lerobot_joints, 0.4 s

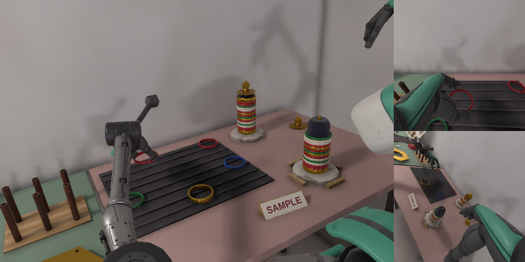R joints 158 51 -63 92 -68 112 -153, 420 -198 366, 0 -1 -100, 87 50 -1, 96, tips 15 -12 123, 21 106 124, 4 106 125, -13 107 122, -28 104 102. L joints 133 72 -94 88 91 -52 52, 709 356 116, 28 -50 -82, -92 -39 -8, 66, tips 18 -12 126, 23 -96 127, 2 -89 126, -10 -40 66, -21 -39 59. Torso joints 55. Base. Camera -43 504 507, 84 -35 -41, -41 -91 -9
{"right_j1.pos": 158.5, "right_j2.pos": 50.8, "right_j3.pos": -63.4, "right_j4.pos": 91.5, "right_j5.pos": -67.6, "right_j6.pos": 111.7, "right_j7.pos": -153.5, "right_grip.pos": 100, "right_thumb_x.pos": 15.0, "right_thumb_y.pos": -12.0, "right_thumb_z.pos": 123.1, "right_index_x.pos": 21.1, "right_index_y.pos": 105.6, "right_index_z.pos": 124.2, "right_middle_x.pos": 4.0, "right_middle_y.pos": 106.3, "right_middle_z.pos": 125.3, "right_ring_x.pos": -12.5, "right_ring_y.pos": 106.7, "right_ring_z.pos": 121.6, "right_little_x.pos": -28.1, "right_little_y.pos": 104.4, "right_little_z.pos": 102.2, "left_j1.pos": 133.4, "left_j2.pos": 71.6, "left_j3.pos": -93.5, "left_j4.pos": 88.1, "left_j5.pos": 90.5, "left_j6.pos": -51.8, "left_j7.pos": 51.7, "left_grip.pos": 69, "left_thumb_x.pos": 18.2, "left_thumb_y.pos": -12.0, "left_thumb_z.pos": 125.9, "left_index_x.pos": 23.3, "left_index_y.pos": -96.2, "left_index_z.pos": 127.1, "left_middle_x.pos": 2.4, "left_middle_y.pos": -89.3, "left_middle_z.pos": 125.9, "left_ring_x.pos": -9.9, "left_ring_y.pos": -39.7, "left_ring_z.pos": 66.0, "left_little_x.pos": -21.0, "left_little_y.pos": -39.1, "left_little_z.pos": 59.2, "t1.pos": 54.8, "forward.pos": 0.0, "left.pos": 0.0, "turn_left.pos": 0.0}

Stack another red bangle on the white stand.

{"right_j1.pos": 158.5, "right_j2.pos": 50.9, "right_j3.pos": -63.4, "right_j4.pos": 91.6, "right_j5.pos": -67.6, "right_j6.pos": 111.7, "right_j7.pos": -153.5, "right_grip.pos": 100, "right_thumb_x.pos": 14.9, "right_thumb_y.pos": -12.0, "right_thumb_z.pos": 123.1, "right_index_x.pos": 21.1, "right_index_y.pos": 105.6, "right_index_z.pos": 124.2, "right_middle_x.pos": 3.9, "right_middle_y.pos": 106.3, "right_middle_z.pos": 125.3, "right_ring_x.pos": -12.6, "right_ring_y.pos": 106.7, "right_ring_z.pos": 121.6, "right_little_x.pos": -28.2, "right_little_y.pos": 104.3, "right_little_z.pos": 102.2, "left_j1.pos": 135.0, "left_j2.pos": 70.0, "left_j3.pos": -88.3, "left_j4.pos": 97.0, "left_j5.pos": 93.6, "left_j6.pos": -57.4, "left_j7.pos": 53.5, "left_grip.pos": 53, "left_thumb_x.pos": 17.9, "left_thumb_y.pos": -16.8, "left_thumb_z.pos": 125.7, "left_index_x.pos": 24.1, "left_index_y.pos": -100.4, "left_index_z.pos": 125.6, "left_middle_x.pos": 2.8, "left_middle_y.pos": -83.7, "left_middle_z.pos": 125.7, "left_ring_x.pos": -10.2, "left_ring_y.pos": -40.5, "left_ring_z.pos": 66.1, "left_little_x.pos": -20.7, "left_little_y.pos": -39.1, "left_little_z.pos": 59.1, "t1.pos": 54.7, "forward.pos": 0.0, "left.pos": 0.0, "turn_left.pos": 0.0}
